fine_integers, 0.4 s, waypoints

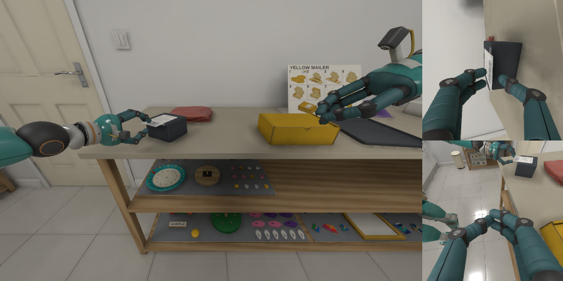R 471 -231 973, 9 81 -58, 99 -11 0, 0, tips 0 -6 144, 12 3 146, -12 2 146. L 653 228 877, 86 -45 -22, -19 12 -97, 20, tips 0 19 145, 12 -18 146, -12 -19 146. Base. Head 0 28. Camera 199 0 1060, 88 0 -47, 0 -100 0
47070,-23092,97318,-17470,-15705,-9039,0,0,-578,14400,1152,268,14593,-1152,229,14591,65319,22849,87706,-10420,17609,-13893,2029,0,1892,14528,1152,-1843,14632,-1151,-1852,14618,0,0,0,-10,4872

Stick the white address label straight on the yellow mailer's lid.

47071,-23098,97293,-17467,-15699,-9038,19,0,-521,14378,1152,285,14605,-1151,174,14622,66634,22125,87399,-10385,17483,-14026,2242,0,2025,14562,1152,-1940,14656,-1152,-1949,14642,14,-20,0,-16,4869
